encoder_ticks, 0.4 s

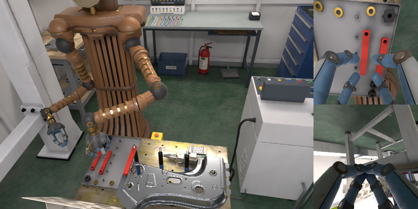R joints 12 -22 20 112 61 -79 -116, 467 -280 -6, 58 58 -58, -7 74 67, 6, tips 0 -14 178, 11 -2 179, 1 11 178, -10 -1 179. L joints 36 75 -102 101 73 -82 -157, 640 95 137, -1 0 -100, 71 -71 -1, 47, tips 0 33 179, 33 0 179, 0 -33 179, -33 0 178. Torso joints 241. Base. Camera 1513 615 1233, -78 -12 -62, -12 99 -5
2188,1797,2275,3324,2745,1150,734,6,0,-14,178,11,-2,179,1,11,178,-10,-1,179,2453,2899,890,3197,2880,1115,262,47,0,33,179,33,0,179,0,-33,179,-33,0,178,241,0,0,2048

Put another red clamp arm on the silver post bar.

2188,1797,2275,3323,2746,1150,733,0,0,-12,177,7,-3,177,1,8,176,-6,0,177,2449,2865,851,3162,2838,1160,196,47,0,33,179,33,0,179,0,-33,179,-33,0,178,241,0,0,2048
